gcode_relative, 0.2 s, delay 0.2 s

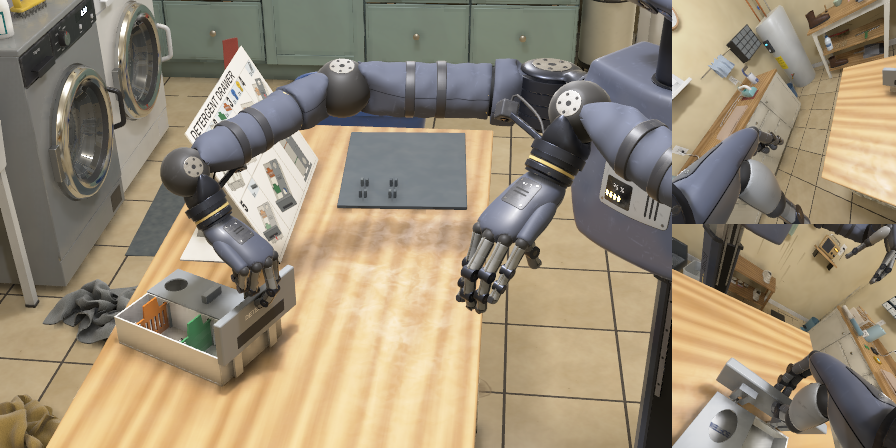R 576 -339 1012, 1 -1 -100, -35 94 -1, 10, tips 15 32 124, 24 57 125, 7 57 125, -10 43 56, -22 42 51. L 466 65 1202, 0 0 -100, -100 0 0, 96, tips 15 12 123, 21 -106 124, 4 -106 125, -13 -107 122, -28 -104 102. Base. Camera 1242 796 1909, -51 -70 -51, -79 61 -4

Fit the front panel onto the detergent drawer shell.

T1 G91 G1 X0.6 Y-0.1 Z-4.6 A0.0 B0.0 C0.0 S0.0
